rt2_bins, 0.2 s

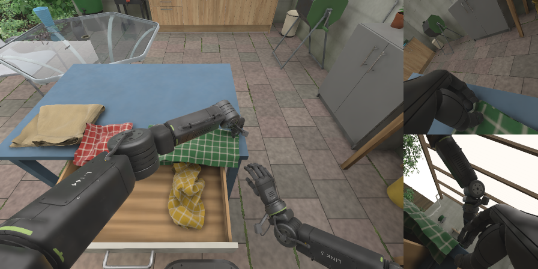R 423 -164 796, 83 39 -40, 37 17 91, 40, tips 13 13 104, 17 66 105, 3 66 105, -10 66 103, -23 68 92. L 604 -142 804, 0 0 -100, -80 60 0, 14, tips 13 -24 105, 18 -50 106, 3 -51 105, -10 -52 102, -23 -51 91. Base. Head 0 50. Camera 130 -2 1363, 64 0 -77, 0 -100 0

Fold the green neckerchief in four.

0 128 128 128 128 128 128 127 128 128 128 128 128 128 128 128 128 128 128 128 128 128 128 126 129 127 128 128 128 242 128 126 128 128 132 128 128 131 128 128 131 128 128 131 128 128 128 128 128 128
